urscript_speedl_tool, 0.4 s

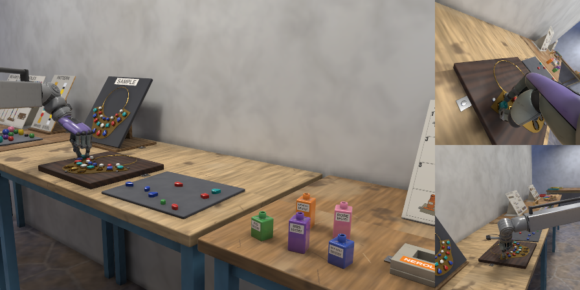R -459 322 1364, 0 100 -1, 97 0 -26, 0, tips 15 34 123, 16 64 122, 7 35 83, -8 31 75, -18 32 67. Base. Camera 363, 0 21 98, 100 0 0

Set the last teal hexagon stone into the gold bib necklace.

speedl(in_tool([0.001, -0.001, 0.008, 0.00, 0.02, 0.00]), a=5)
rq_move(255)
set_thumb([0.000, 0.000, 0.000])
set_index([0.000, 0.000, 0.000])
set_middle([0.000, 0.000, 0.000])
set_ring([0.000, 0.000, 0.000])
set_little([0.000, 0.000, 0.000])
set_base([0.000, 0.000, 0.000])
